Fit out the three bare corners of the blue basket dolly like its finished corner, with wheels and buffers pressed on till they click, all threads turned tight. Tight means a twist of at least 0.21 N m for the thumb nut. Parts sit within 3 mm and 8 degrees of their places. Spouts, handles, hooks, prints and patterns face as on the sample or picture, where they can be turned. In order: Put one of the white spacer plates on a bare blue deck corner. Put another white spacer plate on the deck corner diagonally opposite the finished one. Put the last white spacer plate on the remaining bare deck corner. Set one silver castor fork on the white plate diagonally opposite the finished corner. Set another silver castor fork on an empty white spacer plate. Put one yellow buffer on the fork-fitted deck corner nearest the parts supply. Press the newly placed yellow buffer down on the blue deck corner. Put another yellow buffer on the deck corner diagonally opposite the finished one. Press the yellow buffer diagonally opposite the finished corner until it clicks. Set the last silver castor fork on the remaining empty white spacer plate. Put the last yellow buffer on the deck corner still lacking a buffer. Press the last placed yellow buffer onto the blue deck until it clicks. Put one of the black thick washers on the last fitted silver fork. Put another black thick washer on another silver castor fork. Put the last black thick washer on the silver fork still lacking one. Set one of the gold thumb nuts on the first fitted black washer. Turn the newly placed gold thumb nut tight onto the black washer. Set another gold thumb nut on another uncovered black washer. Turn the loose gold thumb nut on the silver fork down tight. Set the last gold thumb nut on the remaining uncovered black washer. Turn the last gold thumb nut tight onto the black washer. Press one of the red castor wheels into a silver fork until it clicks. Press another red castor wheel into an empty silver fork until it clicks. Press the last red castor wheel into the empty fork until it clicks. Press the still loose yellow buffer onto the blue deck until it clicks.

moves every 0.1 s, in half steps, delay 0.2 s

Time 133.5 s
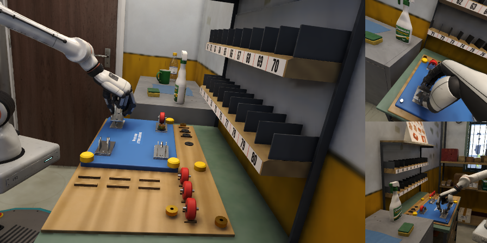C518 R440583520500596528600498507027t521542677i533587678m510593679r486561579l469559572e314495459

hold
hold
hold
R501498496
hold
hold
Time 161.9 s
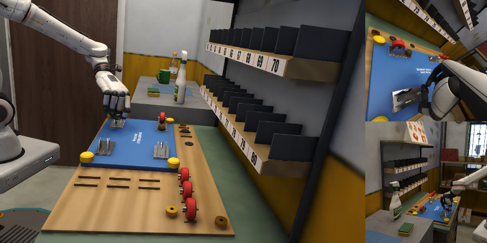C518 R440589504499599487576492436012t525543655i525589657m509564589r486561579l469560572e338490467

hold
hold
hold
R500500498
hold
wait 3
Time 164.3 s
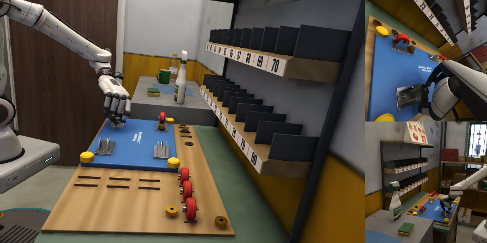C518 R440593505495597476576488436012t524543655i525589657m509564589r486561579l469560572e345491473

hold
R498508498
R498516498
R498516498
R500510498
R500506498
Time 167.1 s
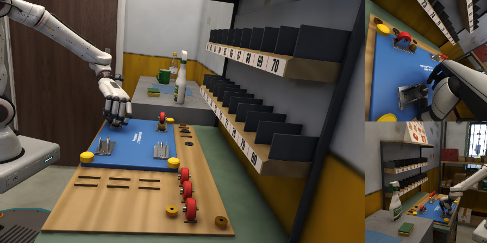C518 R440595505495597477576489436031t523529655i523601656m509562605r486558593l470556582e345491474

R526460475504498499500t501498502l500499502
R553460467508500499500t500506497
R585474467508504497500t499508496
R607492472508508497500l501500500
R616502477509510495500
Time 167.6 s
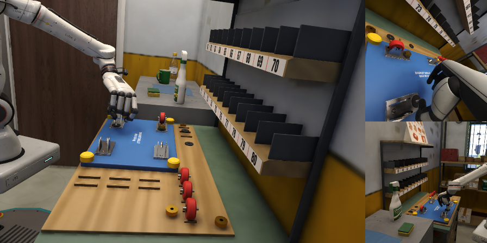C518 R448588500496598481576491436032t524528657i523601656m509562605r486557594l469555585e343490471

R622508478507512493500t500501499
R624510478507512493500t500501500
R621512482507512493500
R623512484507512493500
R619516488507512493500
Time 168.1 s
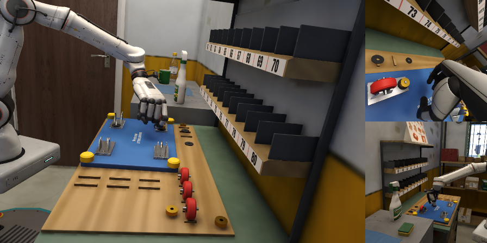C518 R481590494496599489569495428027t523532655i523601656m509562606r486557594l470555585e363494480

R614522491507512491500
R601526498505510491500
R585526501505508491500
R556522502503506492500
R530516502501504494500
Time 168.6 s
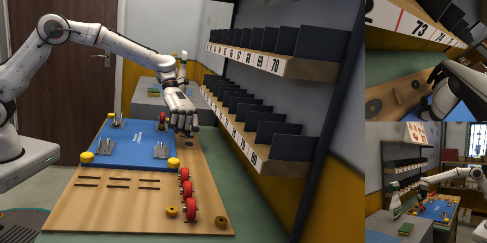C518 R511596492499600495561497421027t523533655i523601656m509562606r486557594l470555585e389507486

R512510504
R504506503
hold
hold
hold
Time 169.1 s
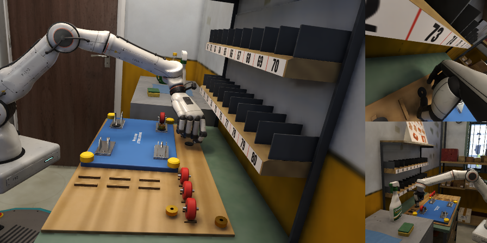C518 R518600492501600496559496419027t523533655i523601656m509562606r486557594l470555585e396513488

hold
hold
hold
R496498499
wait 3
R498510500
R498520500
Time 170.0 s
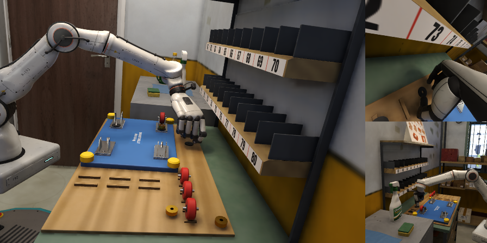C518 R517600492502600496559496419027t523533655i523601656m509562606r486557594l470555585e396512488

R496522499
R496514497
R498506498
R498506498
hold
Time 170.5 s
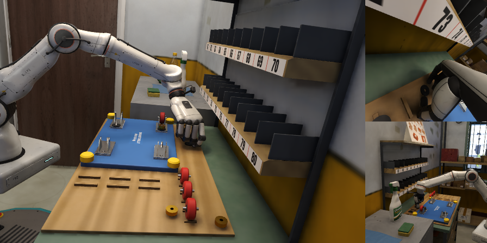C518 R517604493502600496559496419027t523533654i523601656m509562606r486557594l470555585e397513488

hold
Rt501506500i500495500
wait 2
Ri500495500
hold
Rt501500500i501495500
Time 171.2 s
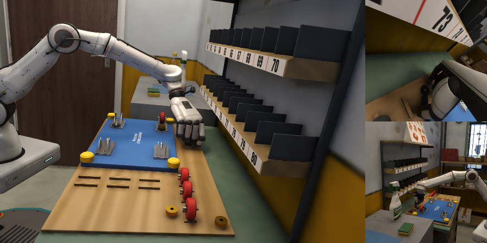C518 R517604493502600496559496419022t523536654i524597656m509562606r486557594l470555585e397513488

Rt500498500i500495500
Rt500498501
Ri500495500
hold
Ri500495500
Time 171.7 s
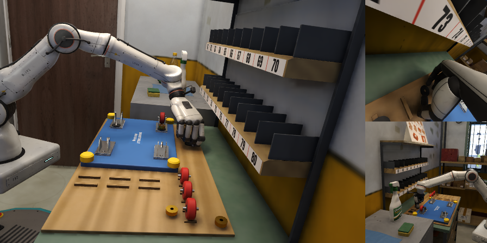C518 R518604492502600496559496419019t523536654i524591656m509562605r486557594l470555585e397513488

Ri500495500
hold
Ri500495500
Ri500495500
hold
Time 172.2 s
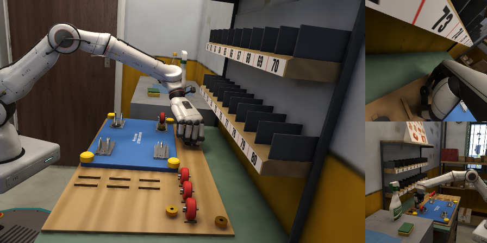C518 R518604492502600496559496419017t523536654i525587656m509562605r486557594l470555585e397513488

Ri500495500
Ri500495500
Rt501504500i500499500
R496506501t501507499i501497498m500500499r500501499l500500499
Rt501511498i501494497m500499495r500500496l501500496
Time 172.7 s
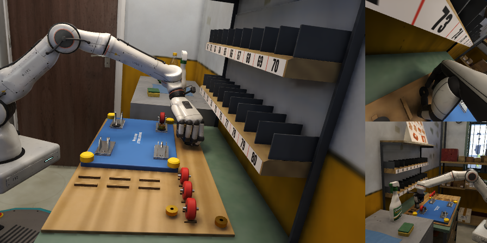C518 R518604492502600496559496419016t523536655i525584657m509562605r486557594l470555585e397513488

Rt502512497i502490495
Rm500500495r500500496l501501496
R498504500m500500495r500500496l501501496
R498502498r500500496
R498500498m500500496r500501496l500501497
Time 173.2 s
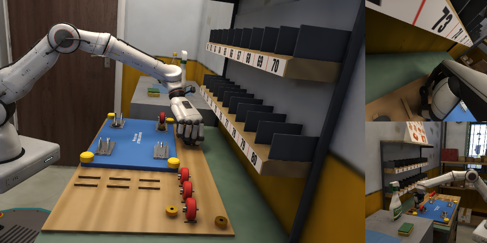C518 R517604492502600496559496419014t524538655i525585657m509561600r486557589l470556580e397513488

R498496498m500500496r499501496l500501497
R498490500
R498486500m500500496r499501496l500501497
R498484500t500509497i501492497m500501497l500501497
R498486498t500506498i501494498m500501497
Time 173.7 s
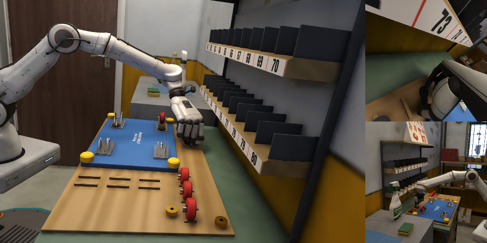C518 R517603492501600496559496419014t524538655i525585657m509561593r486557583l470557575e397513488

Rm500502498r500502499l500501499
R498496498
Rm500501500r500502500
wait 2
R495488495
R489476488502494500500
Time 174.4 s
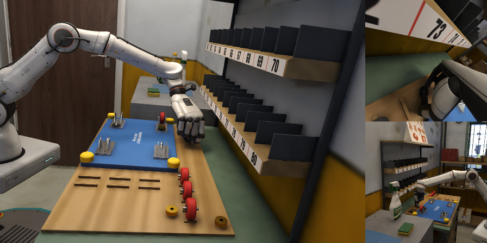C518 R518601492502600496559496419015t524538655i525585657m509564590r486560580l469559573e397513488

R474468470502484498500
R458466450502472498500
R443462432502462498500t501507498i501493497
R436460423502456500500t500509497i501492496r500501499
R432462420502454500500i501491496
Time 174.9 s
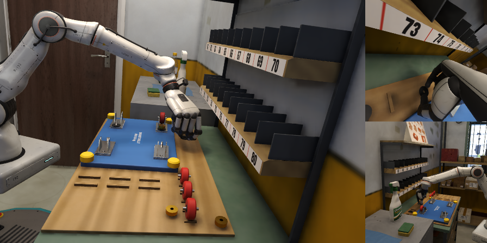C518 R511595485502600497571496430015t524538655i525585657m509564590r486560581l469559573e388505482

R434466422502456500500t501511496i502490495
R444482434502464500500t501512496m500500499
R457496448502470500500
R472508466502480500500
R486510484
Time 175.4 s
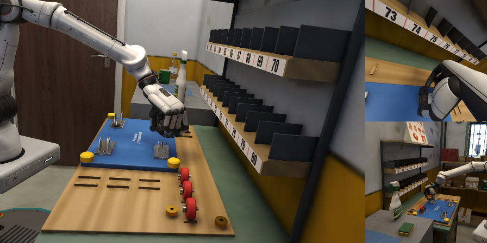C518 R494588465503600500593497464015t524538655i526585658m509564589r486561580l469559573e360493470

R495510495
R496504497500500500500t501510496i501491495
Rt501507497i501494497r499501499l500500499
R498500498t501506498r499500499
Rt500506498m500500501l501500500
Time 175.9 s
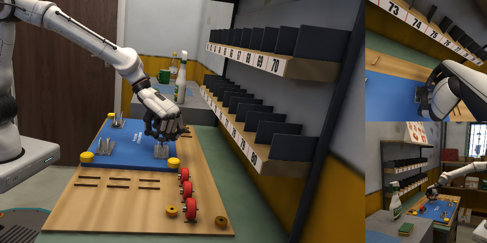C518 R492590463503600501595497468015t524538655i525585657m509564589r486561580l469559573e359492469

Rr500500501l501500501
hold
hold
R498506500
R498512500
R498514500
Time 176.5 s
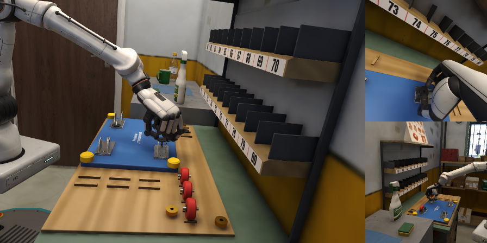C518 R492590462503600501595497468015t524538655i526585658m509564590r486561580l469559573e359492469

R498508498
R498504498
R498502500
hold
hold
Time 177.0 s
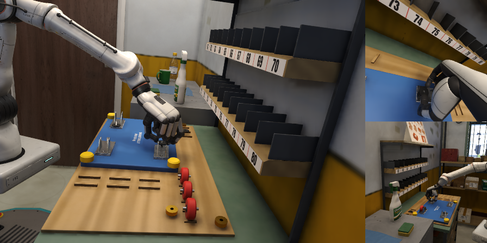C518 R492593462503600501595497468015t524538655i526585657m509564590r486561580l469559573e360493469

hold
R498508500
R496516499
R496516499
R498508500
R498508500t501507497i501493497
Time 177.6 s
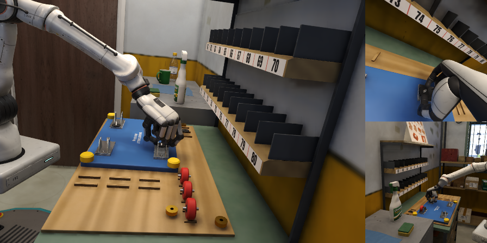C518 R492596463503600501595498468015t524538655i526585658m509564590r486561580l469559573e361493469

Rt501508497r500500499
Rt500509497i501492496
Rt500510496i501491495
Rt501511496i502490495m500500499
Ri502489495
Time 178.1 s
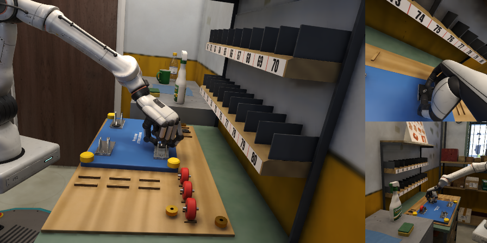C518 R492596462504600500595496468015t524538655i525585658m509564590r486561580l469559573e361493469

Rt501509497i502492496
Rt500503499i500497499m500500501
Rt500499500i500501500m500500501
Rt500498500
Rt500497500i500503500
Rt499497500i499503500
Rt499495500i499507500m500499502r500499502l500499502
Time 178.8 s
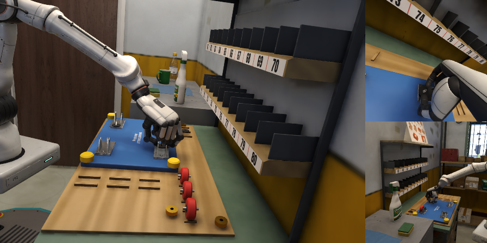C518 R492596462504600500595497468016t524537655i525585658m509564590r486561580l469559573e361493469

Rt498492504i498513499m500499508r500498507l500500504
Rt500495502m500499508r500498507l500499505
Rt500500499m500500509r500498514l501499504
R500506500502498502500t501504497m500499508r500499512l502496505
R500506500r499500512l501497505
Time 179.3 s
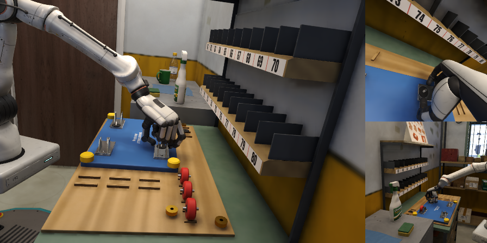C518 R492596462504600500595496468030t522529658i523599657m509562596r486558585l468559576e361493469

R500506500t501503498m500500504r499501509l501498504
R500496502504498503500r499501506l500500503
R501490510502494502500r500501504
R508488529498480500500r500502501
R515490551494466497500r500501497
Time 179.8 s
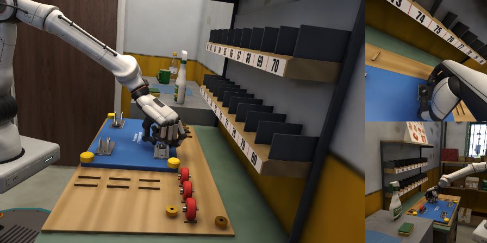C518 R492595463503600500595497469027t523533654i523601657m509562605r486556599l470555583e361493469

R522494574493454495500r500500494
R527498586491446495500r500498495
R526498588491444493500r500500497
R525498586493446491500r500500498
R524496580497452490500
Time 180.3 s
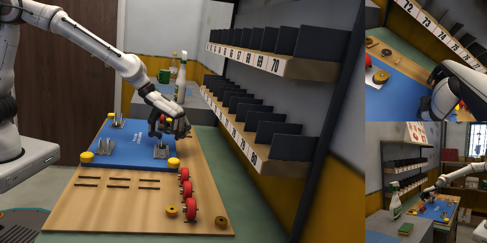C518 R497594478506600495600494502027t523533654i523601657m509562605r486557596l469555584e364493470

R522496576497454490500
R520496575498454488500
R518498577500454486500
R521502582502454486500
R524504588502452486500
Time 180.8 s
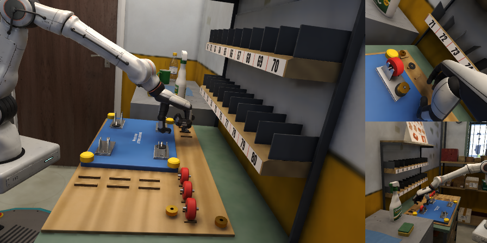C518 R505594499517598493588488547027t523533654i523601657m509562605r486557594l469555584e371496473

R527506582502456486500
R527508568504466488500
R522510547505476491500
R513512526507486495500
R505508509
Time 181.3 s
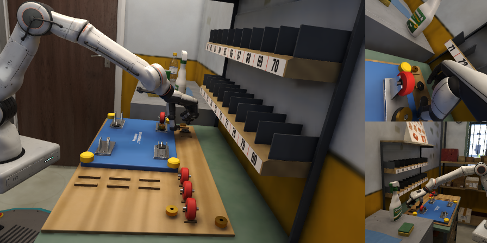C518 R513596522530595502559480578027t523533654i523601657m509562605r486557594l469555584e384502477

R500504502502498498500
R498500502
hold
hold
R498500498502500502500
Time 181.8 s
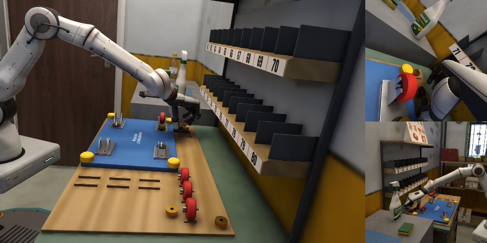C518 R515598525531595505555478580027t523533654i523601657m509562605r486557594l469555584e386503477

R502504500501498510500
R504508503497496520500
R506514503496496530500
R506516501497496536500
R504512499498498528500
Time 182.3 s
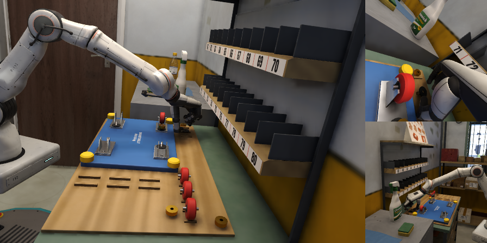C518 R515600526524597505556482581027t523533654i523601657m509562605r486557594l469555584e389505477

R502506498498500516500
R498500498499500508500
R498500498
hold
R498498500500500500500
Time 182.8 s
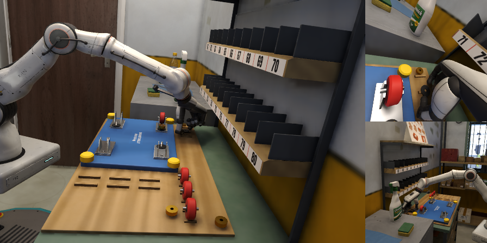C518 R515603525502600503557496582027t523533654i523601657m509562605r486557594l469555584e400513478

hold
hold
Rt501506501i501495500
hold
Rt501506500i501495500
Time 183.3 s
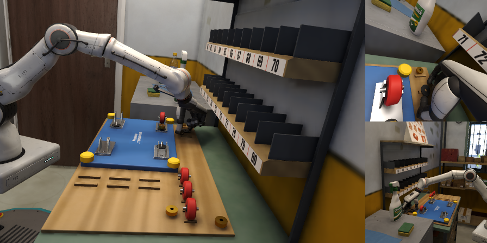C518 R515604525502600503557497582025t523534654i523600657m509562605r486557594l469555584e400514478

Ri500495500
Ri500495500
Rt500501500i501495500
Rt499499500i500498499
Rt500503498i501496497m500500496r500500496l501501497
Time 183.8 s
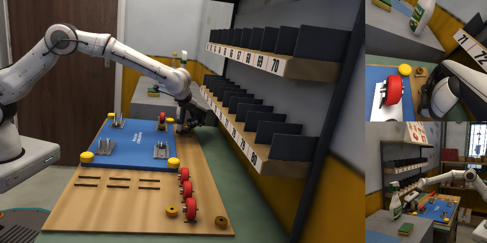C518 R515604525502600503557497582016t524540655i524593657m509562605r486557594l469555584e400514478

Rt500507497i501493496m500499495l501501496
Rr500500496
R498496500t501509498i501493498m500500495r500500496l501501496
Ri501494499m500500495r500500496
R496496499i501494499r500501496l501501497
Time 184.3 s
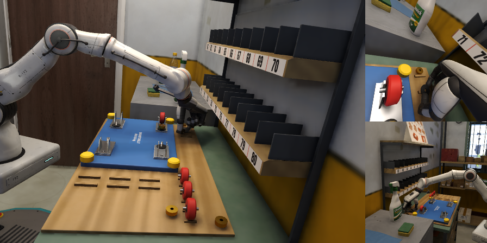C518 R515603525502600503557497582013t524541653i525589654m509561601r486557590l470556580e400514478

R496494497t502509497i501494499m500500496r500501496l500501497
R496492499501500490500t502510497i501493499m500500496r500501496l500501497
R492486499503502474500t501510496m500500496r500501496l500501497
R490484497504504468500i501492498m500501496r500501496l500501497
R491484495504504472500
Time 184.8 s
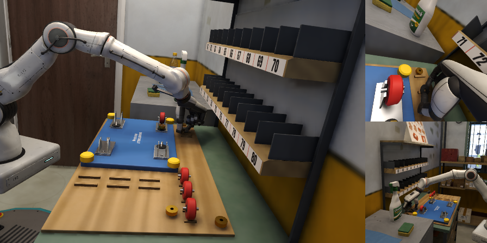C518 R515602526507600503556493582012t525542655i525589656m509562593r486558583l470558575e398512478

R495490495500502482500m500502498r499502498l500501499
R496494497499500490500
R496496497501500496500
hold
hold
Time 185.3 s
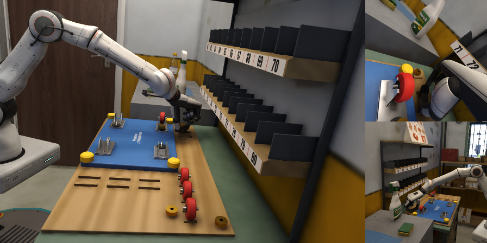C518 R515600525525597505556482581013t525542655i525589656m509564589r486560580l469559572e389505477

hold
R492488497501500496500
R485476490501502494500
R468464469499506496500
R450456451496508499500
R432454434495510505500
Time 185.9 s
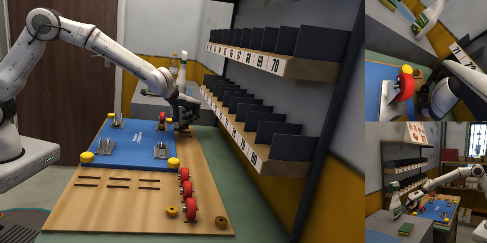C518 R514597524528596505556480580013t525542655i525589656m509564589r485560580l469559572e386503476

R423460425497514510500
R416468418497516510500
R414478416495516509500
R411486413494518511500
R411492415496518512500
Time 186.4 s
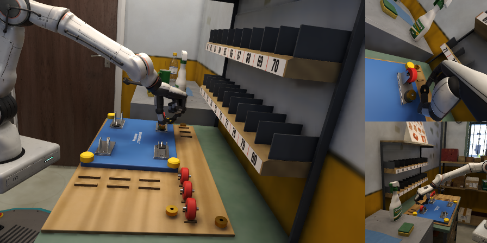C518 R496587507525597500565483574013t525542655i525589656m509564589r485560580l469559572e365494471

R411498415497518510500
R411502415497518510500
R410502417496518512500
R412504418496518512500
R414506420496518512500
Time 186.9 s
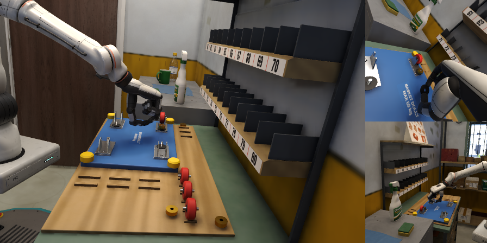C518 R472585485519598495577489562013t525542655i525589656m509564589r485560580l469559572e340490469

R417508424496518512500
R432512436496516512500
R446516448497514510500
R468518467
R482514483497504506500
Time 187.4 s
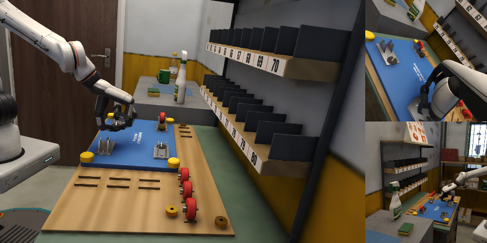C518 R450587465510599492587495549013t525542655i525588656m509564589r485560580l469559572e321493474

R493510493
hold
R498502498
hold
R500500498
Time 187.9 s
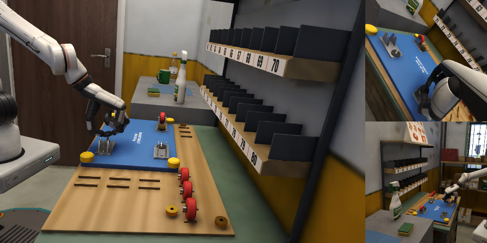C518 R445590460507599490589498545013t525542655i525589656m509564589r485560580l469559572e319493476

R500500498
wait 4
R500500500
hold
hold
Rt501511495i501493498r500501499
hold
hold
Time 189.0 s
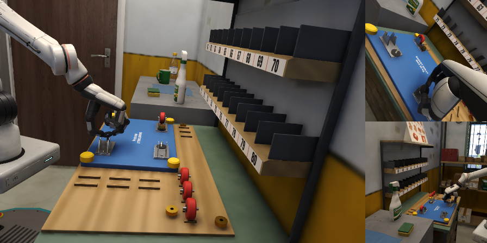C518 R445590460507599490589499545013t525542655i525589656m509564589r485560580l469559572e319493476

R502506498
R503514496502500500500
R502516498
R500510498
hold
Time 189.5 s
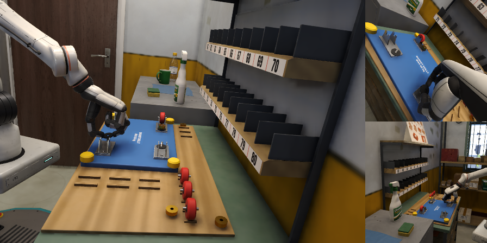C518 R445592460506599490589499546013t525542655i525589657m509564589r486561579l469559572e321493475

R500502500
hold
hold
hold
R498508500
R498516500
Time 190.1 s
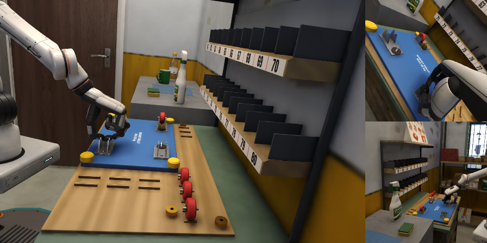C518 R445593460506599491589499546013t525542655i525589657m509564589r486561579l469559572e322493475

R500516500
R500512500
R500506500
R498504500
hold
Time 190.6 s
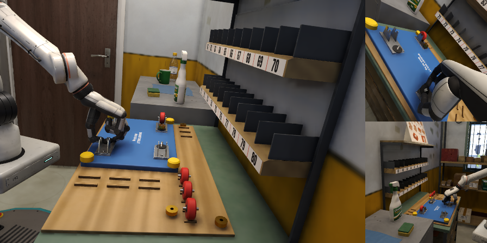C518 R445596460506599491589499546013t525542655i525589657m509564589r486561579l469559572e323492475

hold
Rt501505498i501497499
Rt500500501i500499500
Rt500499500i500501500
Rt500498500i500502500
Rt500497500i500502500
